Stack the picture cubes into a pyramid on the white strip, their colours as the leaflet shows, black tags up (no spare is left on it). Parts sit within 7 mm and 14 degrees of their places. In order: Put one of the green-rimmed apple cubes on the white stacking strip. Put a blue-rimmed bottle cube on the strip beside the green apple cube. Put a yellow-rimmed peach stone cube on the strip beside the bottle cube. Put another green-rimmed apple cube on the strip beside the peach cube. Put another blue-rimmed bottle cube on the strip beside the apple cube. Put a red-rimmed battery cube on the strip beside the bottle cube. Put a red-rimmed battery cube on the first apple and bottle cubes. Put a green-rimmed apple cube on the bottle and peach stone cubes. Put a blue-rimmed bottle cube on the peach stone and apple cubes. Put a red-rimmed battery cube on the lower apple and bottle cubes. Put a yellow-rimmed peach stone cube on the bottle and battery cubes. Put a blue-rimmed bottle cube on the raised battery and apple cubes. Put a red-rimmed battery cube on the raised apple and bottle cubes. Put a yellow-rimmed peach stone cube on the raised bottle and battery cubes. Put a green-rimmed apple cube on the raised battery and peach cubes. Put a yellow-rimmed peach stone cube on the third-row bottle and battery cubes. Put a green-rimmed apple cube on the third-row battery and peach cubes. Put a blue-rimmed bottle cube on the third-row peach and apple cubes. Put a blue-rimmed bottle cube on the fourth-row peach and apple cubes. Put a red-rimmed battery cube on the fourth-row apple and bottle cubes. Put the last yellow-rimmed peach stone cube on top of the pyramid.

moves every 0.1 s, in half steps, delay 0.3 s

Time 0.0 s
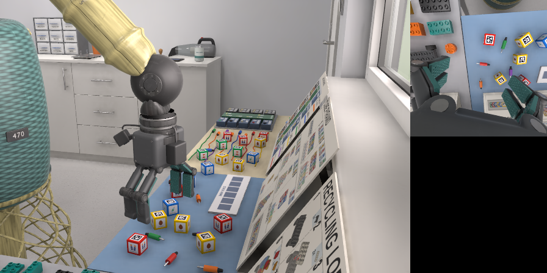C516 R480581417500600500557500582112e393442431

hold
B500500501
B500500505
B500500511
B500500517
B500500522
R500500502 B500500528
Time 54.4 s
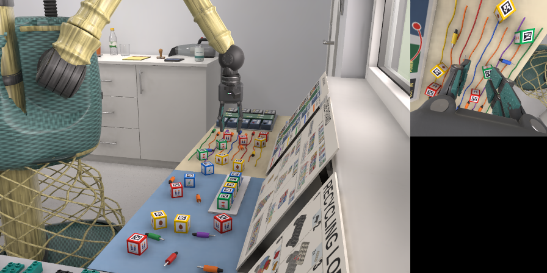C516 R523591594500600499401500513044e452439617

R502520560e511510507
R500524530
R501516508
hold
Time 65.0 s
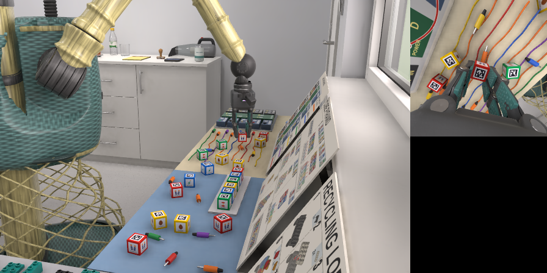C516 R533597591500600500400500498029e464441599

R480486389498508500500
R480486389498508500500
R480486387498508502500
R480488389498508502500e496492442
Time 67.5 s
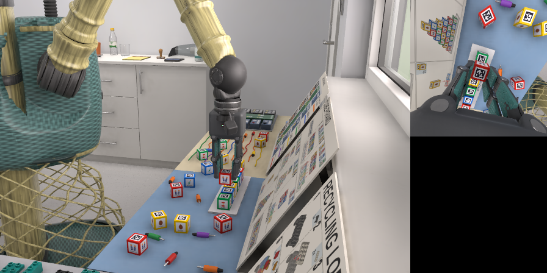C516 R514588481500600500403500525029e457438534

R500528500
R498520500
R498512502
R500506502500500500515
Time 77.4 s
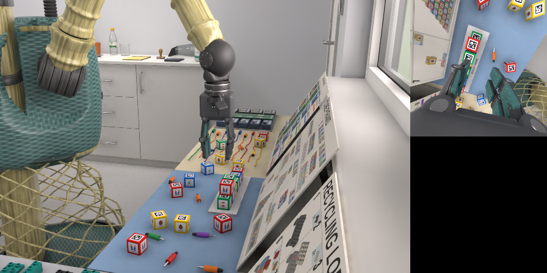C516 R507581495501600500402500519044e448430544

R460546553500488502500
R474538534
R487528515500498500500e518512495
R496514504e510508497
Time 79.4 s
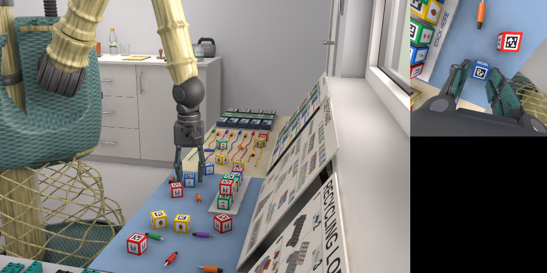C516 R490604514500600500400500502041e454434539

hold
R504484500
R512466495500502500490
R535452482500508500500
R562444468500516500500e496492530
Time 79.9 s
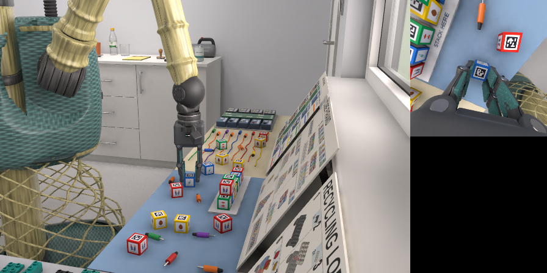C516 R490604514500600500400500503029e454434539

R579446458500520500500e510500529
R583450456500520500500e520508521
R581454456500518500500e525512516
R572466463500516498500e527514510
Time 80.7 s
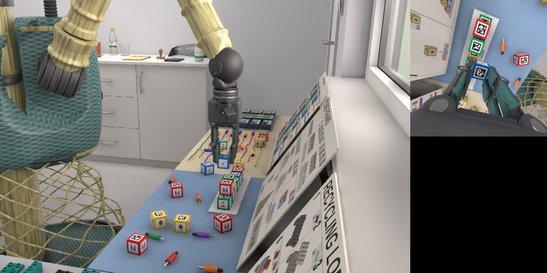C516 R515585501499600500403499523029e456434548

hold
R498498502498502500500
R498500500
R498500500500500500500
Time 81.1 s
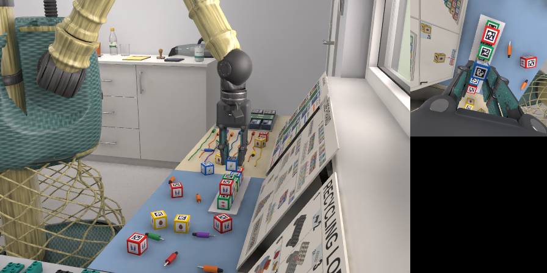C516 R519586499500600500403500525029e459436547

R498502500
R498518502
R500536504
R500538502
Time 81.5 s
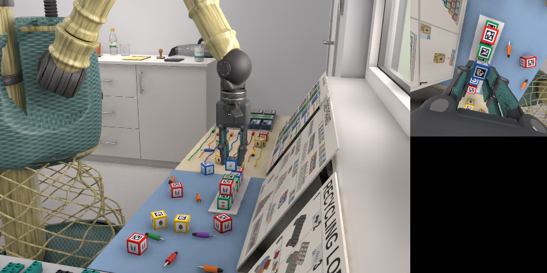C516 R519586499500600500403500526029e459436547

R498532500
R498520500
R500512502500500500515
hold
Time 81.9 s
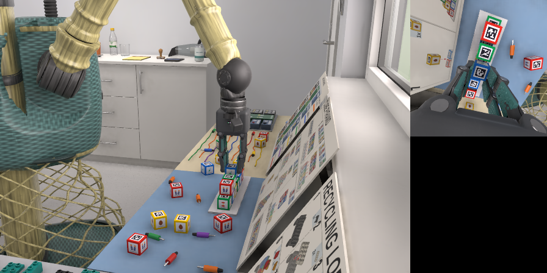C516 R519593499500600500403500526029e462438545

hold
hold
hold
hold
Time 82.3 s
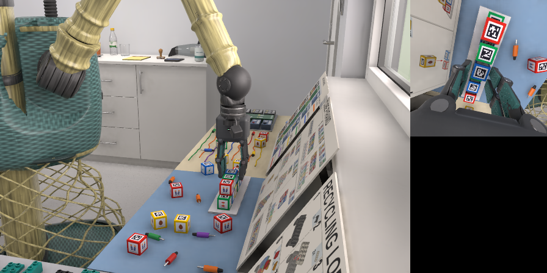C516 R519596499500600500403500526044e464440543

R500484500
R498466500
R494440502500498500500
R488424503500494500500e454462529
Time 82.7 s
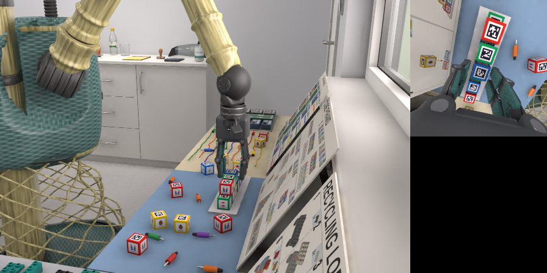C516 R519595499500600500403500526044e463439544

R467438508500488500500
R443466510500480500500
R422498505500472500500
R412522502500466502500
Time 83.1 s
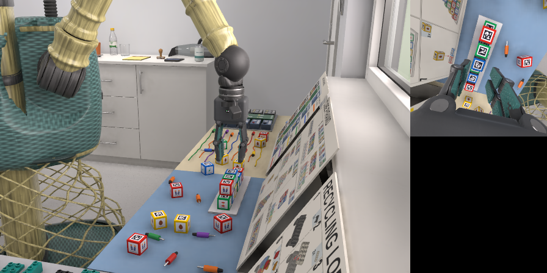C516 R516582499500600500403500522044e457434547

R410540496500464502500e461492455
R411546490500466502500
R419548490500470500500
R429546489498474500500
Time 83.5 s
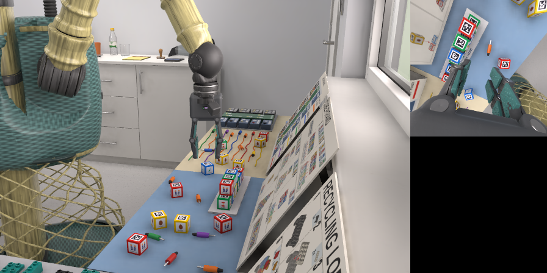C516 R496585500500600500400500496044e442428540

R453538493498484502500
R480528497500494502500
R494516500500498500500
hold
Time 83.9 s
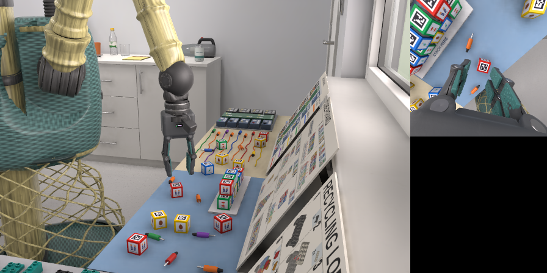C516 R482594498501600500402500479044e437429531

hold
R500498500
R500502500
R500516500
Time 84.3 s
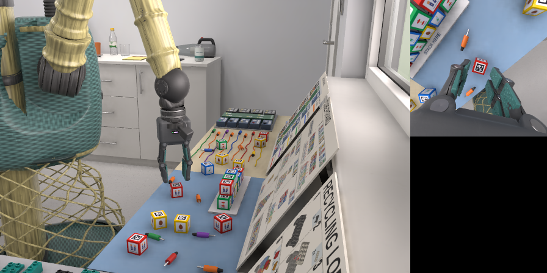C516 R481597498500600500403500477044e438430527

R500530502
R502534502
R500526502
R500514502
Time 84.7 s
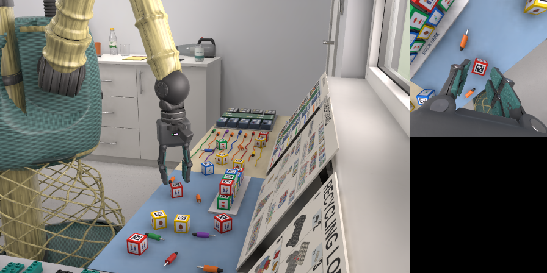C516 R481600498500600500403500477044e441432526

hold
hold
R498498500500500500477
hold
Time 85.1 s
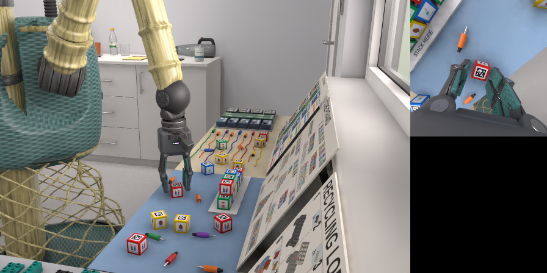C516 R481604498500600500403500477044e444435524

hold
hold
hold
hold
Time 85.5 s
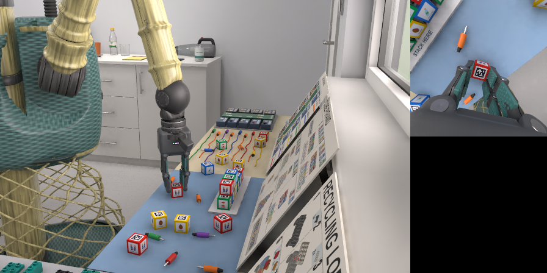C516 R481604498500600500403500477029e444435524

R502484500
R510466503500504500500
R535448510500512500500e495478548
R561442516500522500500e509480566
R582448520500528502500e523490567
R592456522500532500500e535498564
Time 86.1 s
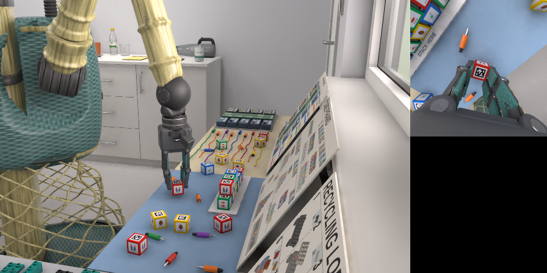C516 R482601498500600500402500478029e442433526

R596460523500534498500e540504561
R594462523500534498500e540508557
R588472522502532498500e542514551
R578484521502528498500e541518541
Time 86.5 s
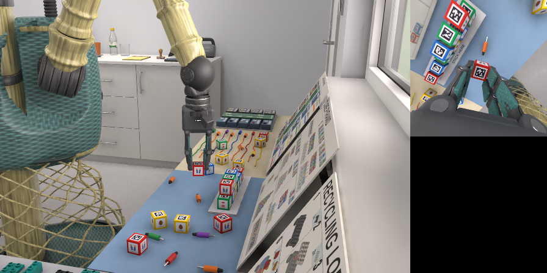C516 R499589502499600500400499498029e447430541

R551504512500518500500e534518522
R522518504e524516500
R506514502500502498500e512508493
Re502500496
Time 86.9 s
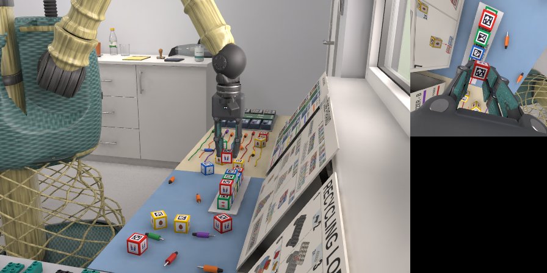C516 R519583507500600500403500524029e458434554

hold
hold
R498500498
hold
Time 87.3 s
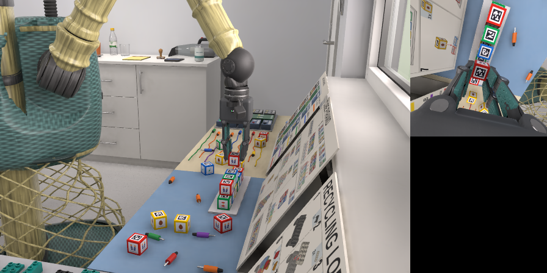C516 R521586507500600500403500526029e460435553

R498500498
hold
hold
hold
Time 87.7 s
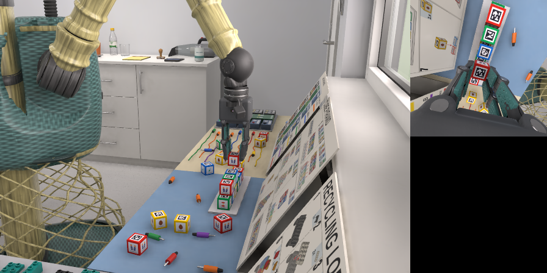C516 R521586507500600500403500526029e460435553

R500518502
R500536504
R500542502
R500532502
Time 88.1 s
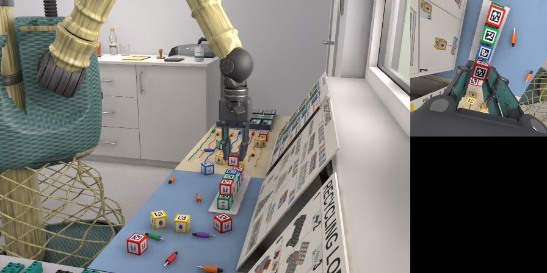C516 R521586507500600500403500526029e460435553

R498520502
R500510502500500500515
R500506500
R500502502e502502504
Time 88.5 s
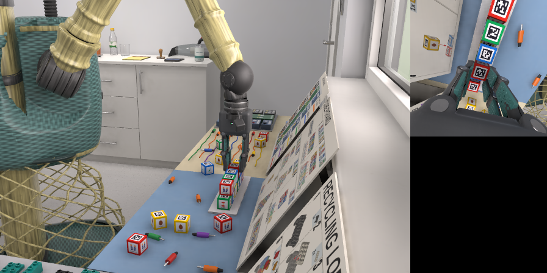C516 R521595507500600500403500526029e464439550

R500500500e500500504
hold
hold
hold
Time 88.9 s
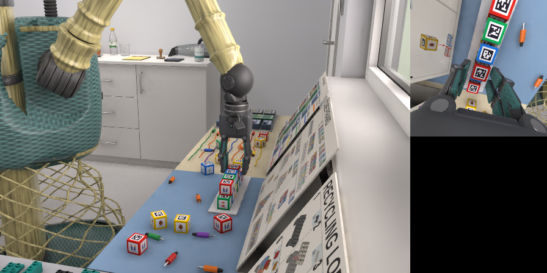C516 R521596508499600500403500526044e465440549

hold
hold
R500498504
hold
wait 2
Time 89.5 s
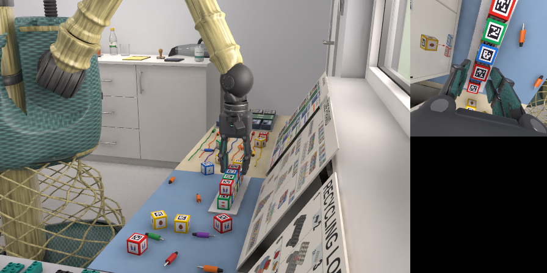C516 R521596507500600500403500526044e465440549

R500484502
R500466506
R503446518
R507440536500502500500e469472548
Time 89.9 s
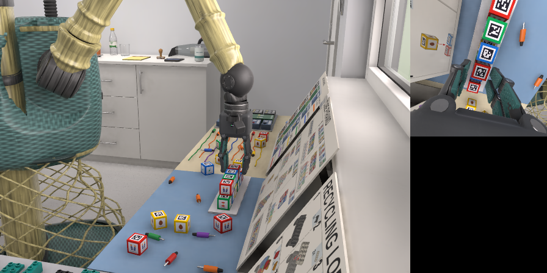C516 R521595508499600500403500526044e465440550

R510462557500504500500e484482561
R513492577500504500500e502496560
R516520587500506500500e516506557
R519536593500506500500e526516554
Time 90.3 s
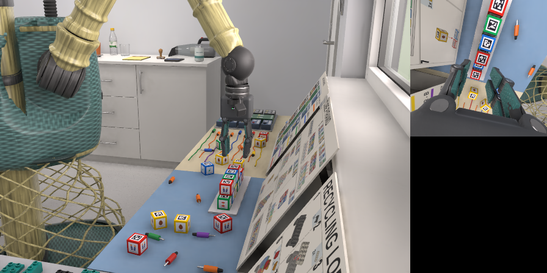C516 R523584516500600500404500527044e459434560

R518542589502506500500e530520550
R515542577502504500500
R510536551
R504530526
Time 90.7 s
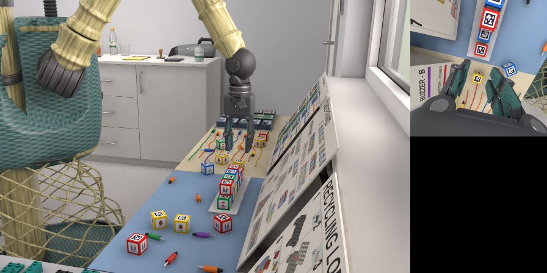C516 R526589533500600499405500531044e463435570

R501516508
hold
hold
hold
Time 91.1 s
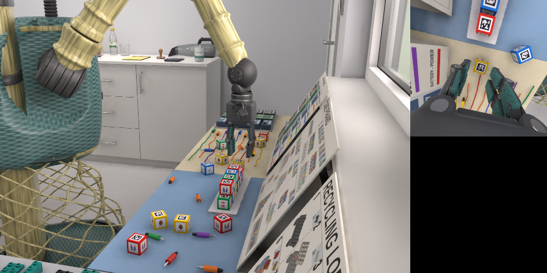C516 R528597542500600500405500532044e468440576

hold
R498500496500502500500
R498500496
hold
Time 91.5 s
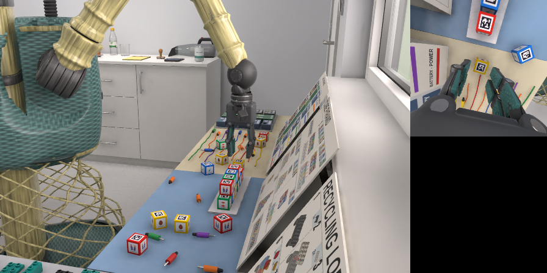C516 R528597542500600500405500532044e468440576

hold
R498516502
R498532502
R498536502
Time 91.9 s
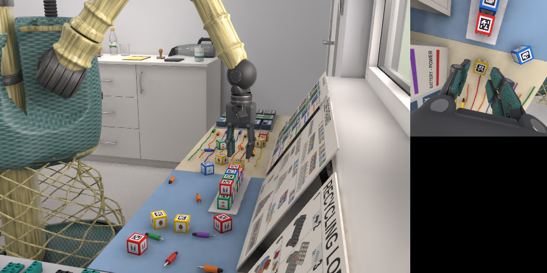C516 R528597542500600500406500533044e468440575

R500528502
R498514500
hold
hold
